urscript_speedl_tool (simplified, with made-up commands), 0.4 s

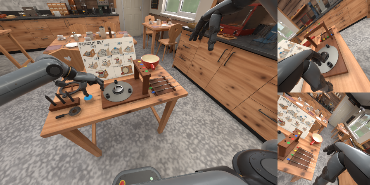R 260 126 420, 0 100 0, -13 0 99, 96, tips 17 -13 122, 29 106 123, 6 107 125, -18 107 121. L -254 374 380, 1 100 -1, -78 0 -63, 69, tips 17 -4 124, 27 -89 125, 6 -89 124, -13 -41 66. Base. Camera 1286, 0 71 70, 100 0 0

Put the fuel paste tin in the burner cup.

right: speedl(in_tool([0.000, 0.000, 0.000, 0.00, 0.00, 0.00]), a=5)
right: rq_move(0)
right: set_thumb([0.000, 0.000, 0.000])
right: set_index([0.000, 0.000, 0.000])
right: set_middle([0.000, 0.000, 0.000])
right: set_ring([0.000, 0.000, 0.000])
left: speedl(in_tool([-0.107, 0.061, 0.071, -0.01, -0.01, -0.26]), a=5)
left: rq_move(74)
left: set_thumb([0.000, 0.000, 0.000])
left: set_index([0.000, 0.000, 0.000])
left: set_middle([0.000, 0.000, 0.000])
left: set_ring([0.000, 0.000, 0.000])
set_base([0.000, 0.000, 0.000])
